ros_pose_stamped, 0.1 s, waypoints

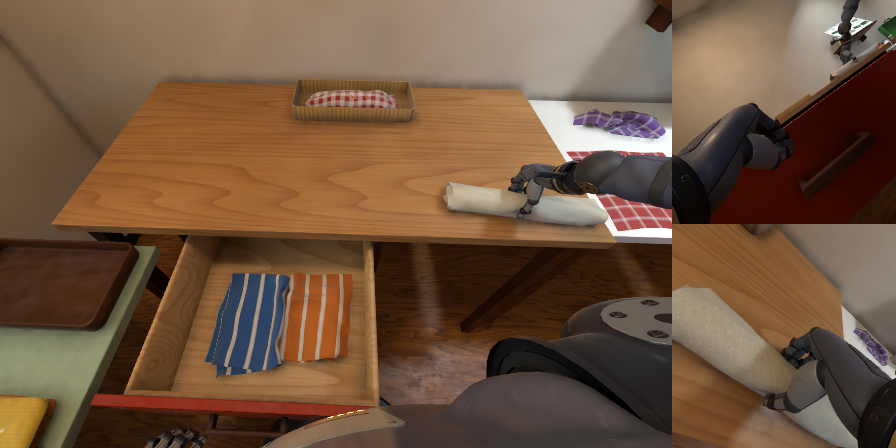R 426 -590 864, 1 0 -100, 93 -37 1, 46, tips 17 3 124, 21 65 125, 4 64 125, -13 63 122, -28 86 109. L 181 209 782, 56 -55 -61, -43 43 -79, 0, tips 15 -43 124, 21 -53 125, 4 -51 125, -12 -51 121, -27 -53 109. Base. Head -18 54. Camera 119 -22 1406, 56 -18 -81, -31 -95 0
right_pose: {position: {x: 0.4263, y: -0.5898, z: 0.8639}, orientation: {x: 0.829, y: 0.560, z: 0.002, w: 0.004}}
right_gripper: {position: 0.0462}
right_thumb: {thumb_x: 0.0172, thumb_y: 0.0035, thumb_z: 0.1243}
right_index: {index_x: 0.0208, index_y: 0.0650, index_z: 0.1250}
right_middle: {middle_x: 0.0038, middle_y: 0.0644, middle_z: 0.1252}
right_ring: {ring_x: -0.0133, ring_y: 0.0633, ring_z: 0.1224}
right_little: {little_x: -0.0280, little_y: 0.0858, little_z: 0.1095}
left_pose: {position: {x: 0.1806, y: 0.2088, z: 0.7820}, orientation: {x: -0.345, y: 0.829, z: -0.405, w: 0.171}}
left_gripper: {position: 0.0000}
left_thumb: {thumb_x: 0.0146, thumb_y: -0.0427, thumb_z: 0.1236}
left_index: {index_x: 0.0210, index_y: -0.0527, index_z: 0.1253}
left_middle: {middle_x: 0.0040, middle_y: -0.0512, middle_z: 0.1251}
left_ring: {ring_x: -0.0123, ring_y: -0.0512, ring_z: 0.1212}
left_little: {little_x: -0.0274, little_y: -0.0530, little_z: 0.1094}
base: {forward: 0.0000, left: 0.0000, turn_left: 0.000}
head: {pan: -0.314, tilt: 0.943}

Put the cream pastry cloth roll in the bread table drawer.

right_pose: {position: {x: 0.4248, y: -0.5886, z: 0.8760}, orientation: {x: 0.829, y: 0.559, z: 0.000, w: 0.000}}
right_gripper: {position: 0.0321}
right_thumb: {thumb_x: 0.0170, thumb_y: 0.0321, thumb_z: 0.1220}
right_index: {index_x: 0.0204, index_y: 0.0507, index_z: 0.1208}
right_middle: {middle_x: 0.0045, middle_y: 0.0562, middle_z: 0.1228}
right_ring: {ring_x: -0.0126, ring_y: 0.0575, ring_z: 0.1206}
right_little: {little_x: -0.0270, little_y: 0.0867, little_z: 0.1094}
left_pose: {position: {x: 0.1807, y: 0.2085, z: 0.7821}, orientation: {x: -0.345, y: 0.829, z: -0.405, w: 0.171}}
left_thumb: {thumb_x: 0.0155, thumb_y: -0.0465, thumb_z: 0.1224}
left_index: {index_x: 0.0207, index_y: -0.0500, index_z: 0.1244}
left_middle: {middle_x: 0.0041, middle_y: -0.0507, middle_z: 0.1249}
left_ring: {ring_x: -0.0123, ring_y: -0.0511, ring_z: 0.1212}
left_little: {little_x: -0.0274, little_y: -0.0529, little_z: 0.1094}
head: {pan: -0.308, tilt: 0.942}
